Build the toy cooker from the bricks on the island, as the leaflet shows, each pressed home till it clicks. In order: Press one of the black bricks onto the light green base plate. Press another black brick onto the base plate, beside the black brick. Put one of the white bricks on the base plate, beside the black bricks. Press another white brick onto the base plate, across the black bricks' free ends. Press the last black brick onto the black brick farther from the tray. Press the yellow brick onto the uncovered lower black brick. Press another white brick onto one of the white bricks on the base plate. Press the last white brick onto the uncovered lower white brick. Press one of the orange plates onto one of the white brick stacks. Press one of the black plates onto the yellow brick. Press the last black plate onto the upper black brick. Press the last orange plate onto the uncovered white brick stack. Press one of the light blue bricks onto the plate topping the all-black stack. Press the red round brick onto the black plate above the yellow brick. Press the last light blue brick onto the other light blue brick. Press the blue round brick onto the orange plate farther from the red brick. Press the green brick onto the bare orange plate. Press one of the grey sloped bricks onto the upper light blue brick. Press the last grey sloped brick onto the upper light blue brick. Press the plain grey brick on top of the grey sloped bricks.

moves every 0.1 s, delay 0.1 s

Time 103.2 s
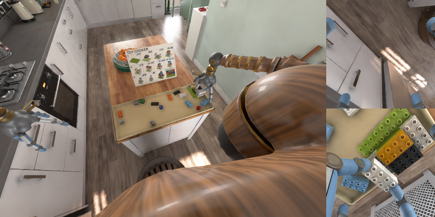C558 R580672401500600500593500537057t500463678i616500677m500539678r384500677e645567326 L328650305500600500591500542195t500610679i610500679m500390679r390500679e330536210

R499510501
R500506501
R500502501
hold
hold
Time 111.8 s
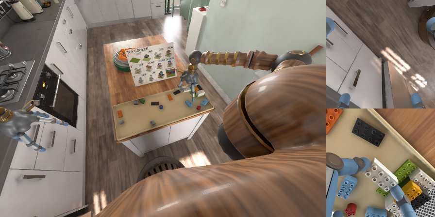C558 R551670407499600501596500528060t500462679i632500668m500541679r368500669e631570345 L328650305500600500591500542195t500610679i610500679m500390679r390500679e331535210

R531492528500495500500
R527499524501496500500
R523505519501497499500
R518507514500498499500
R512507510500499500500
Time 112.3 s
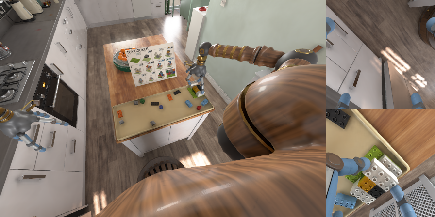C558 R567667422499600500593501536060t500462679i632500668m500541679r368500669e631568344 L328650305500600500591500542195t500610679i610500679m500390679r390500679e331535210

R507504506501499500500
R504501502
hold
hold
hold
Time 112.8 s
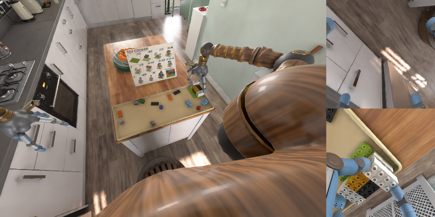C558 R570669425499600500593501538060t500462679i632500668m500541679r368500669e631570344 L328650305500600500591500542195t500610679i610500679m500390679r390500679e331535209

R500505498
R500510497500500499500
R500512497
R501510498
R501506497
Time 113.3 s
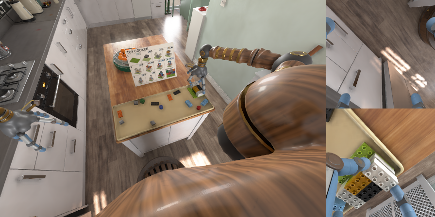C558 R570673424500600500593500538060t500462679i632500668m500541679r368500669e630571345 L328650305500600500591500542195t500610679i610500679m500390679r390500679e331535209

hold
R500500498
R500501498
hold
hold
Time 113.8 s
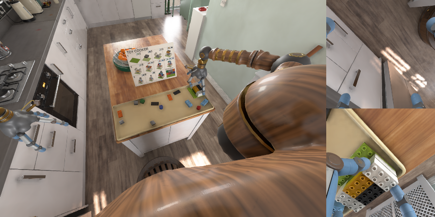C558 R571675424500600500593500538060t500462679i632500668m500541679r368500669e631572344 L328650305500600500591500542195t500610679i610500679m500390679r390500679e331535210

Rt500507497i501500499m500490497r499500499
Rt500516493i500499500m500477491r500500499
R500501499t500526487i497500502m500463481r503500501
R500502499t500530484i492500505m500457476r507500504
R500505499i492500505m500457476r507500504
R501507499i492500505r507500504
R501510499i492500504m500458477r508500504
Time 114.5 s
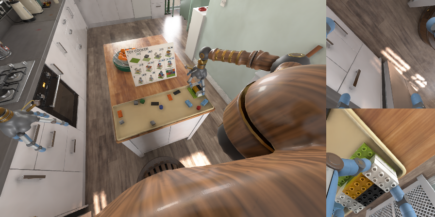C558 R571676424500600500593500538057t500464678i626500672m500540678r373500671e630573345 L328650305500600500591500542195t500610679i610500679m500390679r390500679e331535210

R501513499r507500504
R501514499
R501514499t500529485i496500502r505500503
hold
hold
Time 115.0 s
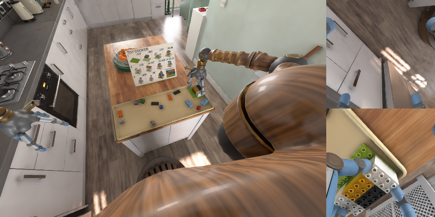C558 R571677425501600500593499538056t500464677i618500676m499540678r379500674e630574346 L328650305500600500591500542195t500610679i610500679m500390679r390500679e331536211

hold
R501508499
R501504499t500522490m500467485r504500502
R501502499t500508497m500488496r501500500
R501500499t500499500m500500501r499500500
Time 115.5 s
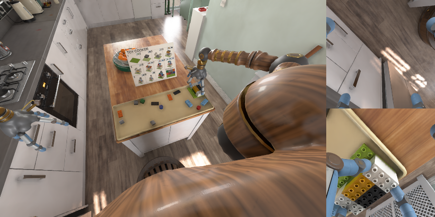C558 R571677424501600500593499538057t500464678i616500677m500540678r379500675e630573346 L328650305500600500591500542195t500610679i610500679m500390679r390500679e331536210

R501500499m500501500r499500500
R501499499t500499500m500501500r501500500
R501498499t500499499m500502499r501500500
R501497499t500493500i506500497m500505500r496500498
R500497499t500487500i517500491m500511500r485500491
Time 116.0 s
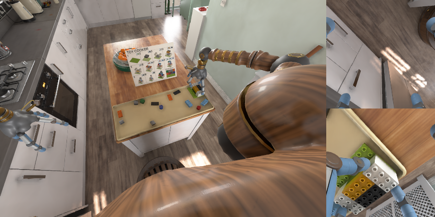C558 R571676424500600500593500538063t500461678i616500677m499543678r379500674e630573345 L328650305500600500591500542195t500610679i610500679m500390679r390500679e331535210

Rt500488501i520500488m500508501r481500488
Rt500493501i519500487r484500489
Ri514500489r489500491
R500498499i511500492r493500494
R500494499
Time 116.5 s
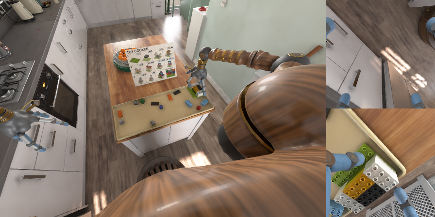C558 R571676424500600500593500538084t500448679i640500662m499552679r358500661e630572345 L328650305500600500591500542195t500610679i610500679m500390679r390500679e331535209

R500487498t500501500i504500497m501499500
R497479497e500493501
R491475495t500503500m500497500r499500499
R476483488m500497499r499500500
R461494481t500503499i497500503m500495499r505500504
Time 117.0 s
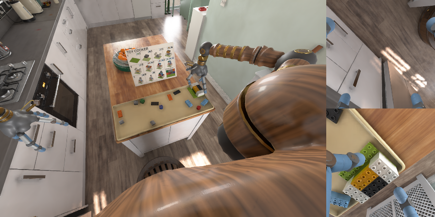C558 R567667423500600500593500538081t500450679i646500658m500550679r354500658e631568344 L328649305500600500591500542195t500610679i610500679m500390679r390500679e330535209

R453501478t500504500i500500499m500495500r500499500
R452502478t500505500i500500499r500500499
R453502478i502500498m500496501r495500495
R453502477t500504500m500495500e480509517
R453502477t500504500m500495500
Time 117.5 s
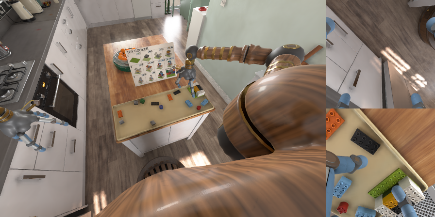C558 R542667411501600500593499538069t500456679i646500657m500544679r359500662e624568351 L328649305500600500591500542195t500610679i610500679m500390679r390500679e331535209

R453502477t500507500m500494500
R453502478t500504500m500495500
R453502477t500506500m500495500
R453502477t500504500m500495500
R453502478t500507500m500492500
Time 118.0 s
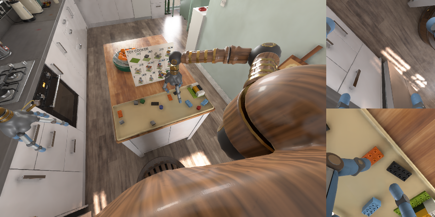C558 R516669399501600500593499537054t500464679i646500657m500537679r359500662e611571361 L328650305500600500591500542195t500610679i610500679m500390679r390500679e331535209

R454502478m500495500e465512518
R454502477t500506500m500494500
R454502477t500504500m500494500
R453502478t500506500
R453502478m500494499
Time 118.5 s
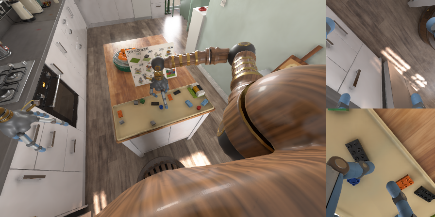C558 R490670387501600500593499537037t500472679i646500657m500528679r359500662e592575371 L328650305500600500591500542195t500610679i610500679m500390679r390500679e331535209

R453502478t500507500m500494499
R454502478m500495500e456511510
R454502478t500506500m500493500e454511508
R454502478500499501500t500505500m500495500e454509506
R454501478t500505500m500495500e453508504
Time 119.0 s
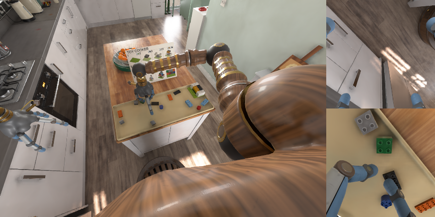C558 R464672376501600500593499538020t500481679i646500657m500520679r359500662e568580377 L328650304500600500591500542195t500610679i610500679m500390679r390500679e331535209

R454502478t500505500m500495500e452507502
R454502478t500505500m500495500e450509499
R455502477t500505500m500494500
R455502477t500505500m500494500
R455501479t500505500m500494500
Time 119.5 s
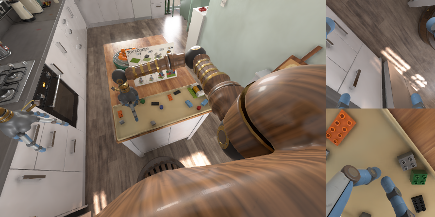C558 R438674364501600500592499538005t500488679i646500657m500513679r359500662e542584378 L329650305500600500591500542195t500610679i610500679m500390679r390500679e332535209

R457501480t500505500m500494499
R464501482t500503498i498500502m500495497r495500496
R471501485t500504498i493500506m500493497r498500498
R480500490t500504498i493500506m500493497r501500500
R488500493i492500506r502500502
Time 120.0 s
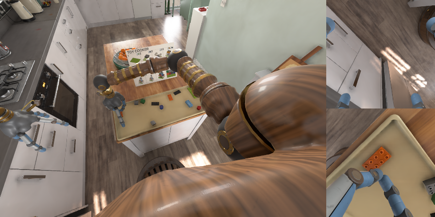C558 R418675355501600500592499538000t500492679i643500660m500508679r359500662e520585374 L329650305500600500591500542195t500610679i610500679m500390679r390500679e332535210

R495500496i493500505m500494497r501500501
Ri494500505
R502499500i495500504
hold
Ri499500500
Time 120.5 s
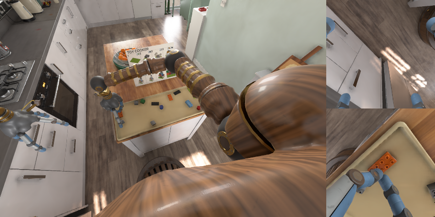C558 R415675354500600500592500538000t500492679i634500668m500508680r362500664e516585373 L329650305500600500591500542195t500610679i610500679m500390679r390500679e332535210

Rm500495497
R502499500t500503498i499500500
hold
R502499500
R502499500t500503498
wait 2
R503503501t500503498m500496497
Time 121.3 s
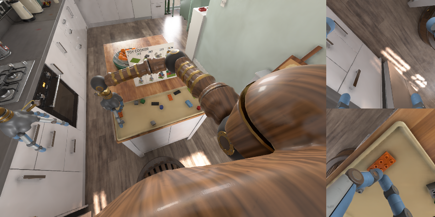C558 R416675354500600500592500538000t500492679i631500668m500508679r362500664e517585373 L329650305500600500591500542195t500610679i610500679m500390679r390500679e332535210

R504508502
R505510502r501500500
R504510502t500502498
R503510501
R502510499r504500503
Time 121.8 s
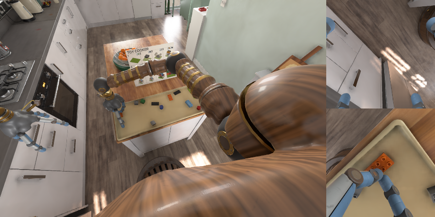C558 R417680355500600500592500538000t500492678i631500668m500508679r363500665e518587373 L329650305500600500591500542195t500610679i610500679m500390679r390500679e332535210

R501507499r505500504
R502504500
R506501503
R510500506m500497498r501500500
R512499508r500500499
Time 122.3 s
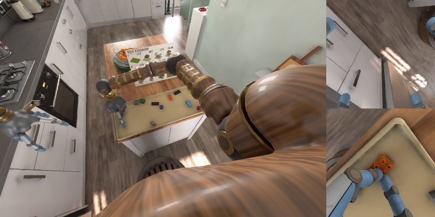C558 R418683356500600500592500538000t500492678i631500668m500508679r368500669e519589372 L329650305500600500591500542195t500610679i610500679m500390679r390500679e332535210

R513499508r500500499
R513499508e510504502
R511499507t500502499
Rr500500501
hold
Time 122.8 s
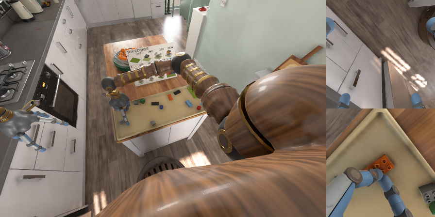C558 R424682361500600500592500538000t500492678i631500668m500508678r368500668e525589374 L329650305500600500591500542195t500610679i610500679m500390679r390500679e332535209

hold
hold
R502493500
R502487499500502500500r500500499
R501483495500507500500
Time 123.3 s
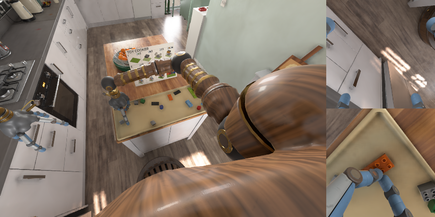C558 R424681361500600500593500538000t500492678i631500668m500508678r368500669e525588374 L329650305500600500591500542195t500610679i610500679m500390679r390500679e332535209

R500482490500514500500
R500486486500522500500r499500500
R499492481500529500500
R499496479500533500500
R499496479500533500500
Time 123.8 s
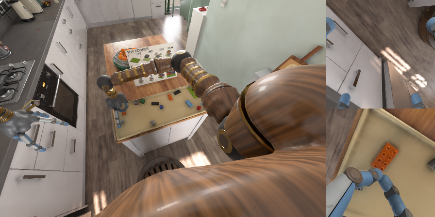C558 R423674354500600500600500500000t500492678i631500668m500508678r368500668e525587375 L329650305500600500591500542195t500610679i610500679m500390679r390500679e332535209

R499496479500533500500e492512495
R499496478500534500500
R500496479500533500500r500500499
R500496480500531500500
R499496482500527499500r501500500
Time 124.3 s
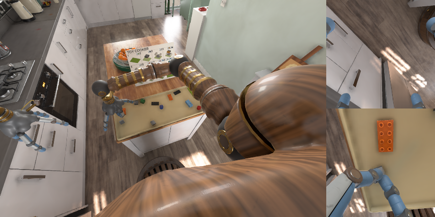C558 R422672342500600500581500441000t500492678i631500668m500508678r369500669e522592373 L329650305500600500591500542195t500610679i610500679m500390679r390500679e332535210

R499497486500522500500r499500500
R500498490500516500500r500500501
R501498493500510500500
R501499496500505500500r501500500
Rr499500499
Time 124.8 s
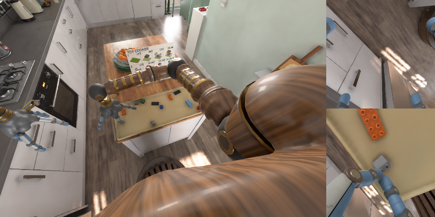C558 R421671337500600501557500418000t500492678i631500668m500508678r368500669e520595371 L329650305500600500591500542195t500610679i610500679m500390679r390500679e332535210

R502499500r499500499
Rr499500500
R502500499r501500500
R503504498
R505508498499499500500r500500499
R506510497r499500500
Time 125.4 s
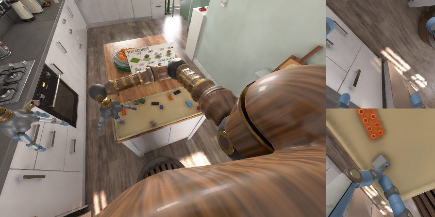C558 R422672336500600500557500418000t500492678i631500668m500508678r369500669e520595371 L329650305500600500591500542195t500610679i610500679m500390679r390500679e332535210

R506510497
R504510498
R502510499
R501508500r500500499
R502504500r499500499
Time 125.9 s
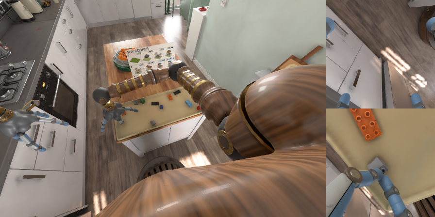C558 R423678335500600499558499418000t500492678i631500668m500508678r368500669e521599370 L329650305500600500591500542195t500610679i610500679m500390679r390500679e332535210

R506501500r500500499
R510499500r501500500
R512499500500500501500r501500501
R512499500m500496498
Rt500503499e505503500
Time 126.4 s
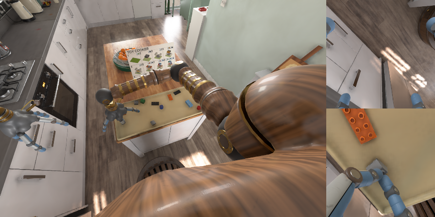C558 R426679336500600500558500418000t500492678i631500668m500508678r369500668e524599371 L329650305500600500591500542195t500610679i610500679m500390679r390500679e332535210

Rm500495498
Rt500504499
hold
R502498500
R502494500m500494497
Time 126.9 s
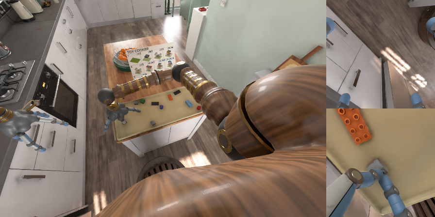C558 R428679336500600499558500418000t500492679i631500668m500508679r369500669e526600371 L329650305500600500591500542195t500610679i610500679m500390679r390500679e332535210

R503490499t500504498
R509485499
R517483499
R530488499500499500500
R541494498
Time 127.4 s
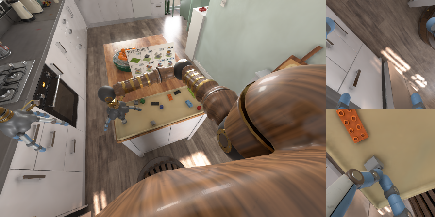C558 R431673336500600500558500418000t500493679i631500668m500508679r369500669e529597373 L329650305500600500591500542195t500610679i610500679m500390679r390500679e332535210

R547498498
R549499498e543503502
R550499498500499499500e544503500
R549499498t500503498
R548499498
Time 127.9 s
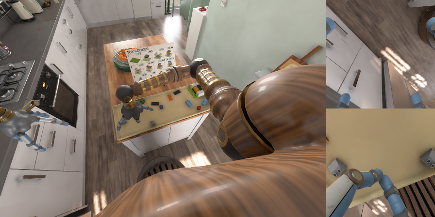C558 R455672335499600500559501419000t500493679i631500668m500508679r369500669e552598374 L329650305500600500591500542195t500610679i610500679m500390679r390500679e331535210

R545499499m500495497
R538499499
R531499499499499499500
R522499499t500503498
R514500499
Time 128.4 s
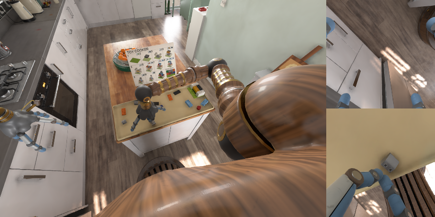C558 R476671334499600500560500420000t500492679i631500668m500508679r369500669e574596372 L328650305500600500591500542195t500610679i610500679m500390679r390500679e331535210

R507500499
hold
Rt500502498
hold
R501500499m500496498
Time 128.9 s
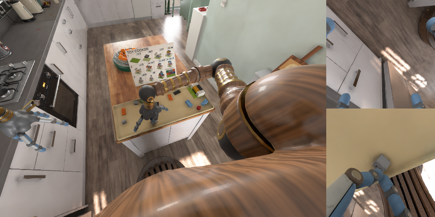C558 R480672334500600499560499420000t500492678i631500668m500508679r369500669e577595372 L328650305500600500591500542195t500610679i610500679m500390679r390500679e331535210

R500502497
R499505495501500500500t500503499
R498507494
R497507493
R497507493
